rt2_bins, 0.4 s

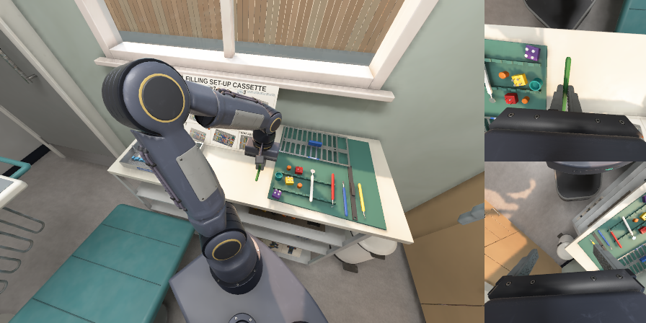R 413 -167 309, 0 0 -100, 0 100 0, 110. L 318 327 92, 0 -1 -100, -58 81 -1, 9. Base. Head 52 52. Camera 19 60 621, 39 49 -78, 78 -62 0

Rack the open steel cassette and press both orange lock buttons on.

0 128 128 128 128 128 128 0 73 202 128 128 128 130 241 128 128 128 128 128
